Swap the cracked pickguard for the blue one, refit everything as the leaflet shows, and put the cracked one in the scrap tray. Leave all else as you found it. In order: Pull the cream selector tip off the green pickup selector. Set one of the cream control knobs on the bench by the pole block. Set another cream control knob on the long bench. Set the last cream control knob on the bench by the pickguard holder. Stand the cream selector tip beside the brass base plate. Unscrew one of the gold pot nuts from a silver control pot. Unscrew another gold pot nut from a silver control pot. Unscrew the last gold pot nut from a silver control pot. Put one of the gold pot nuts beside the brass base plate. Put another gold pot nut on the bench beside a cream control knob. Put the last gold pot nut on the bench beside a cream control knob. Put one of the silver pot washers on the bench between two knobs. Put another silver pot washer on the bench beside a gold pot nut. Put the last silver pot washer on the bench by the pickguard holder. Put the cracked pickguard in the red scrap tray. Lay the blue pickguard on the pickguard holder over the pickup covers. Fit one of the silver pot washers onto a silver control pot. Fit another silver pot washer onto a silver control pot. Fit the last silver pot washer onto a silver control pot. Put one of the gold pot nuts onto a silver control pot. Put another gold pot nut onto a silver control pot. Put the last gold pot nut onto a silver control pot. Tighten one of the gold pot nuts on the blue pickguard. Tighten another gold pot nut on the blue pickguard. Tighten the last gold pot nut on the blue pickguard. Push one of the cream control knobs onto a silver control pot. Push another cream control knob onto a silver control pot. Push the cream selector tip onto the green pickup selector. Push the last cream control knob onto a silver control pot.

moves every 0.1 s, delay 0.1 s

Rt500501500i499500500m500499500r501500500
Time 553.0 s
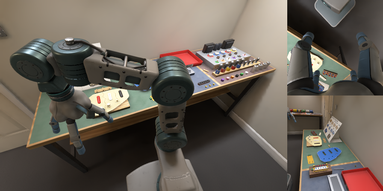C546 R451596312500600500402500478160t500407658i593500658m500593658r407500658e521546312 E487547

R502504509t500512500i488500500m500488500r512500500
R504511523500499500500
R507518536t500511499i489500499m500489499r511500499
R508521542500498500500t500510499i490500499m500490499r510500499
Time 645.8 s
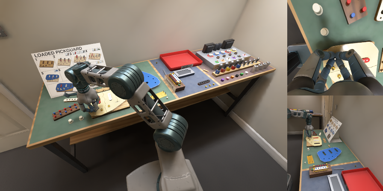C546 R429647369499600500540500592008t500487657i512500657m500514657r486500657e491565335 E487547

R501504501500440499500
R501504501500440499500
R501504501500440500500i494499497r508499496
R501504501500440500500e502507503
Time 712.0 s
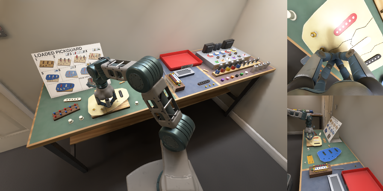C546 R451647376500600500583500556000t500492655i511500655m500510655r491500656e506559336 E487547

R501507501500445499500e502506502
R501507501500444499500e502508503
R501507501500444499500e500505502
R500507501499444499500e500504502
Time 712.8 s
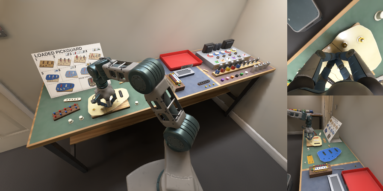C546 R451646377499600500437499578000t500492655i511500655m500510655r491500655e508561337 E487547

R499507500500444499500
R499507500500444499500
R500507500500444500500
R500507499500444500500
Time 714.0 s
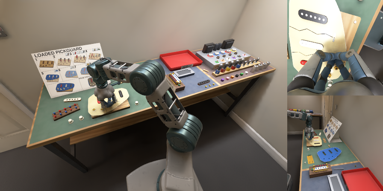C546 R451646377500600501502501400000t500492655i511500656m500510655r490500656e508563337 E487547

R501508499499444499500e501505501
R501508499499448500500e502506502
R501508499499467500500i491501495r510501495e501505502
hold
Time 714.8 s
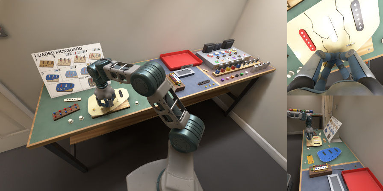C546 R450646377499600501567501425000t500492655i511500656m500510655r491500656e509564337 E487547

R501507500499504499500t500503498i493501496m500493497r507501496
R501505500499525499500t500501500i498500499m500498499r503500499
R501502500499547499500t500499500i501500500m500501500r499500500
R501502500499557500500t500497500i503500500m500503500r497500500
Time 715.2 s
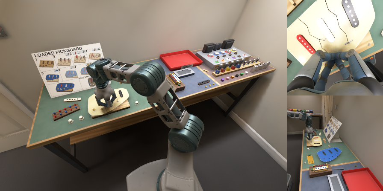C546 R451646377500600500537500407001t500492655i512500656m500511655r490500656e509564337 E487547

R501502500500559500500t500495500i505500500m500505500r495500500
R501502499500559500500t500491501i508500501m500508501r491500501
R501502499499560500500t500489501i509500501m500508501r490500501e501501501
R500501500499559500500t500490502i504500501m500504502
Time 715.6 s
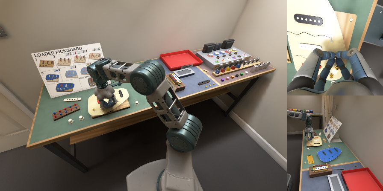C546 R451647376500600500451500413017t500483656i519500657m500519656r482500657e509563337 E487547

R500500500500559500500t500497501r497500500
R499500500500559500500r500500501
R500500500500559500500t500502500
R500500500500559500500
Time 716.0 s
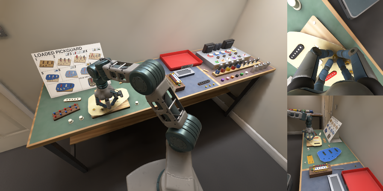C546 R451647376500600500401500483021t500479657i520500657m500520657r480500657e508562337 E487547

R500500500499558500500i499500500m500499500r501500500
R500500500499558500500i500500501m500501500e500501501
R501500500500559500500m500501500
R501500500500559500500m500501500
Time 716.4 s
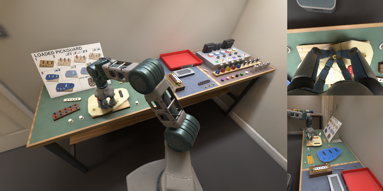C546 R451646376500600500424500566021t500480657i520500658m500520657r480500657e508561337 E487547

R500500500500559500500
R500501500500559500500
R500500500500559500500
R500500500500559500500i500500499
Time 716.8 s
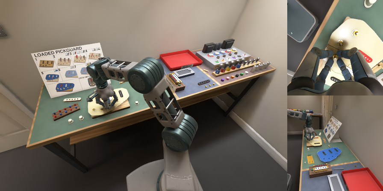C546 R451646376500600500503500600022t500480657i520500658m500520657r480500657e507560336 E487547

R500501500500559500500e500501501
R500500500500559500500
R501500501500559500500
R499501500500558500500
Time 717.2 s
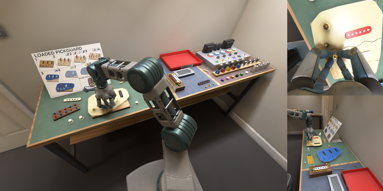C546 R451647376500600500580500561021t500480657i520500657m500520657r480500657e506560336 E487547

R499500500501558500500
R501502500501559500500r499500500
R500504500500555500500
R500504499500534500500
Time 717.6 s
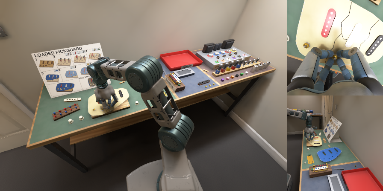C546 R451647377500600500598500479020t500481657i520500657m500520657r481500657e505558336 E487547

R500503500500512500500i500500501m500500501
R500503500500502500500t500499501i501500501
Rr498500501
Rm500501501r499500501
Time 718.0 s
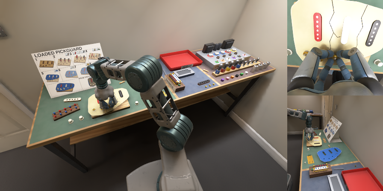C546 R451647376500600500595500468020t500481657i519500657m500519657r480500657e505558336 E487547

Rt500499501
Rt500504501i496500501m500496501r504500501
Rm500495500
Rt500505500i495500500r505500500
Rt500506499i494500499m500499499r506500499
Rt500506500i494500500r506500500
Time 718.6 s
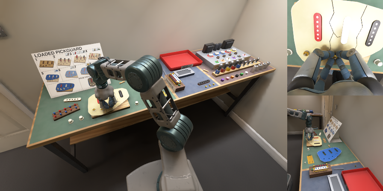C546 R451647377500600500595500468012t500485658i516500658m500516658r484500658e505558336 E487547

Rt500501499i498500499m500498499r502500499
Rt500503498i494500497m500493498r506500497
Rt500505497i492500495m500491497r508500495
R501504500500495500500t500505497
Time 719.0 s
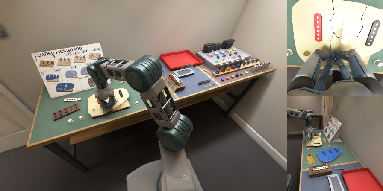C546 R451647377500600500595500468008t500487657i514500657m500514657r486500657e505558336 E487547

R501504500500475500500m500494497
R501504500500453499500
R501504500500442499500m500494497e502506503
R501504500499440499500e503507503
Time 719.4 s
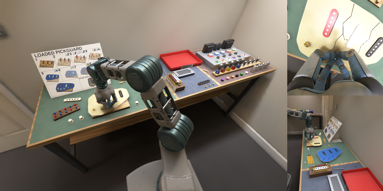C546 R451647376500600501599500514007t500488657i513500657m500514657r486500657e506558336 E487547

R501504500499440500500
R500504500500440500500
R501504500500440500500
R501504500500440499500
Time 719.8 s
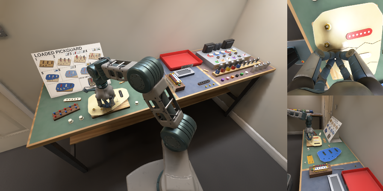C546 R451647376499600500542500591007t500488657i513500657m500514657r486500657e507559336 E487547

R500504501500440499500
R500504501500440500500
R500504501499440500500
R500504500500439499500e501506502
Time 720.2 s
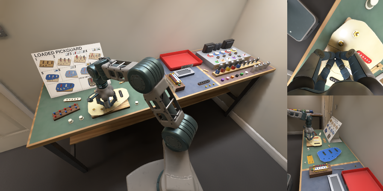C546 R451647376500600500457500590007t500488657i513500657m500514657r486500657e507560337 E487547

R500504500500439499500e502506501
R500504500500440500500e500505502
R500504500500440500500
R500504500500440500500
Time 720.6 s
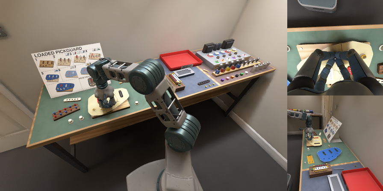C546 R451647376499600500403499524007t500488657i513500657m500514657r486500657e508562337 E487547

R500504500500440499500
R500504500500440499500t500503499i494499497m500494497r507499497
R500504500500439500500
R500504500500439500500i494499497r507499497
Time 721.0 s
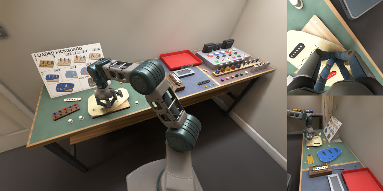C546 R451647377499600500420500440007t500487657i513500657m500514656r486500657e508562337 E487547

R500504500500440499500i494499497r507499496e500506501
R500505499500440499500i494499497r507499496e500507501
R500505499500440500500i493499497r507499497
R500504499500440500500i493498497r507499497
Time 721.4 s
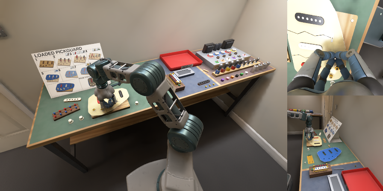C546 R451647377500600500496500400007t500487657i513500657m500514656r487500657e509564337 E487547

R500504499500439499500i494498497r507498497
R500505499500443499500i493498497r507498497
R500505499500464500500i494498497r507498497
Ri493498497r507498497
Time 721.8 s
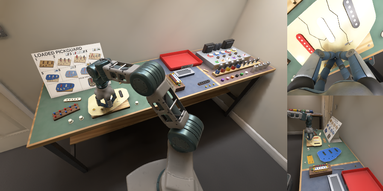C546 R451647377500600500562500421007t500487657i513500657m500514656r487500657e509564337 E487547

Ri493498497r507498497
R501505500i493498497r507498497
R501504500499503499500t500503499i495499498m500496499r505499498
R501502500499523499500t500501499i498500499m500499499r502500499
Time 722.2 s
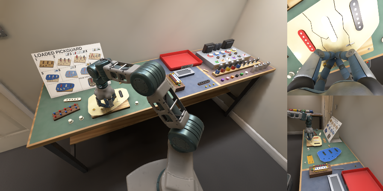C546 R451647377500600500564501423007t500487657i513500657m500514656r487500657e509564337 E487547

R501501500500546500500t500499500i501500500m500501500r499500500
R500501499500557500500t500496500i503500500m500503500r497500500e500502500
R500501499499558500500t500495500i505500500m500505500r496500500
R500501500499558500500m500504500
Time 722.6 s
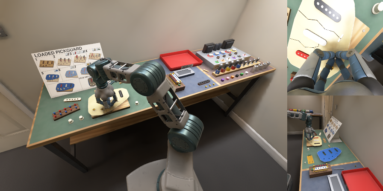C546 R451647376500600500492500400013t500484657i516500657m500516657r484500657e509564337 E487547

R500500500500559500500m500501500
R500500499500559500500t500498500i502500500m500501500r498500500
R501500500500559500500
R500500501500559500500m500501501
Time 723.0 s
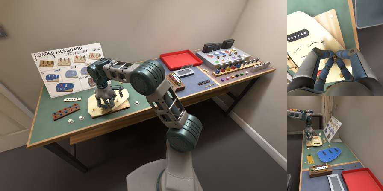C546 R451647376500600500418500443018t500481657i519500657m500518657r481500657e509562337 E487547

R499499500500559500500m500501501r499500500
R500500500499559500500e500500501
R501500500499558500500m500501500
R501500501500558500500
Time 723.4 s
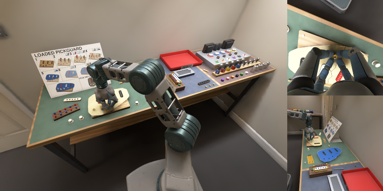C546 R451647376500600500404500527020t500481657i520500657m500520658r480500657e508562337 E487547

R499500500500559500500
R500500500500559500500
R501500500500559500500e500500500
R500500500500559500500
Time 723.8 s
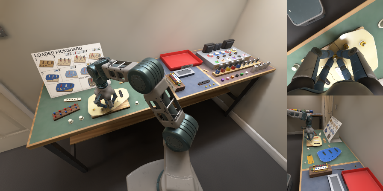C546 R451647376500600500460500592020t500481657i520500657m500520657r480500657e508561337 E487547

R500500500500558500500
R500500500500558500500
R500500500500559501500
R500500500500559501500
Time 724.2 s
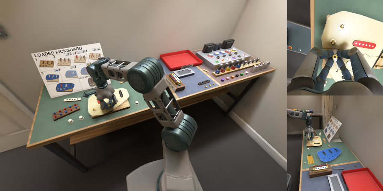C546 R451647376500600500546500589020t500481657i520500657m500520657r480500657e507559336 E487547

R500500500500559500500
R500500499500559500500e499500500
R500500500500558500500
R501502500500558500500
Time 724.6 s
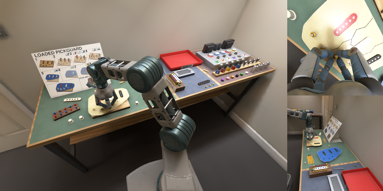C546 R451647376500600500598500521020t500481657i520500657m500520657r480500657e506559336 E487547

R500503500500555500500
R500503500500535500500
R500503500
Rt500499501i501500501r499500501
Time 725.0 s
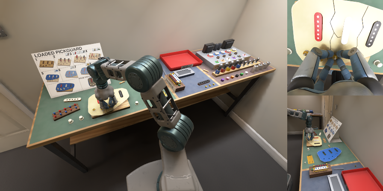C546 R451647376500600500595500469020t500481657i519500657m500519657r481500657e506558336 E487547

Rm500501501
Rt500504501i497500501m500496501r503500501
Ri496500500r504500500
Rt500505500i495500500m500495500r505500500
Rt500506500i495500500m500500499r505500500
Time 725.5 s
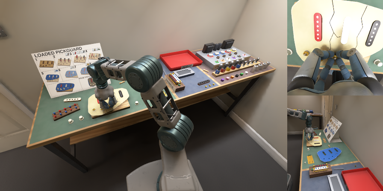C546 R451647376500600500595500469014t500484658i516500657m500517658r484500658e506558336 E487547

Rt500501500i495500500r501500500
Rt500502498i496500498m500496498r504500498
Rt500504496i492500495m500491496r508500495
Rt500505497m500491497
R500503500500496500500i493500496m500494498
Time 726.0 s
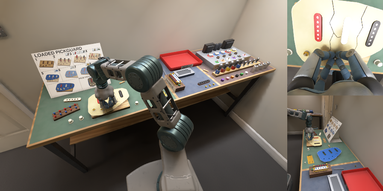C546 R451647376500600500595500469008t500487656i514500657m500514656r485500657e506558336 E487547

R500503500500475500500t500503499r507500497
R501503500500453499500
R501503500500442499500
R500503500499440500500
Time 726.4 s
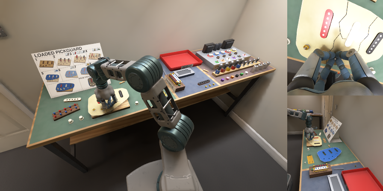C546 R451647376500600501599500514008t500487657i514500657m500514656r485500657e506558336 E487547

R500503500499440500500e503506503
R501503500500440500500
R501503500500440500500
R500503500500440500500
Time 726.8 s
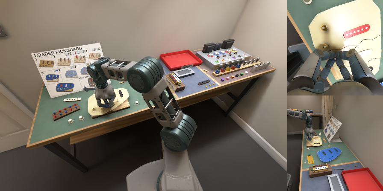C546 R451647376500600500552500585008t500487657i514500657m500514656r485500657e507560336 E487547

R500503500500440500500
R500503500500439499500
R500503500500439499500
R500503500500440500500
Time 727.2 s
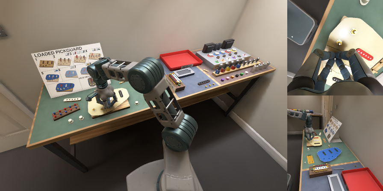C546 R451647376500600500466500594008t500487657i514500657m500514656r485500657e507560337 E487547

R500503501500440500500e503506502
R500503501500440500500m500494497r508500496
R501503500500440500500
R500503500500440499500
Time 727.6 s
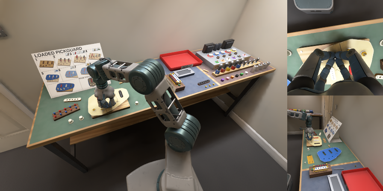C546 R451647376499600500406499534008t500487657i514500657m500514656r485500657e508562337 E487547

R500503500500440499500
R500504500500440500500
R500503500500440500500
R500503500500439500500
